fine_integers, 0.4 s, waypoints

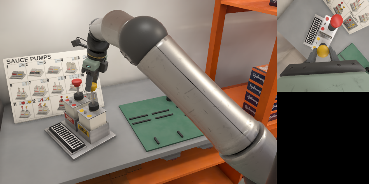R 647 249 1040, 16 20 -97, 79 -62 0, 40. Camera -176 382 1458, 81 -32 -48, -37 -93 -1
64705,24883,103995,-27050,-13132,-3542,4011

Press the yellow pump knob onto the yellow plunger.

64703,24913,102633,-27051,-13144,-3543,3006
